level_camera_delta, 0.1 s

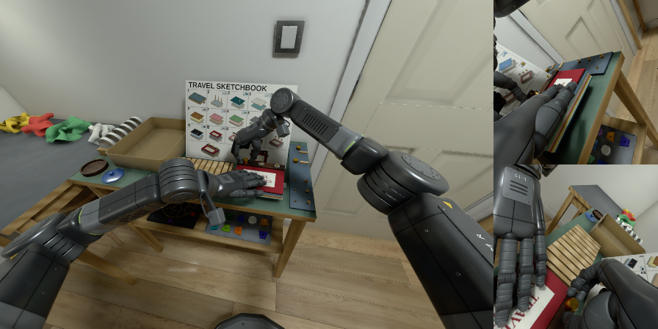R -6 379 433, -5 100 0, -100 -5 2, 21, tips 15 29 124, 24 65 125, 6 65 125, -10 40 66, -22 39 59. L -29 425 285, 9 99 8, -77 12 -62, 30, tips 56 -104 75, 27 -143 97, 5 -153 102, -18 -145 98, -40 -123 85. Base. Head 4 33. Camera 1257, -1 68 73, 100 1 0

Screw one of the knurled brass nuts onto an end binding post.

R501500501500500500491t500504500i499495500m500496500r500500500l500500499 L497511498494500505485t500500500i500500500m501523519r500501501l500501501 B500500500
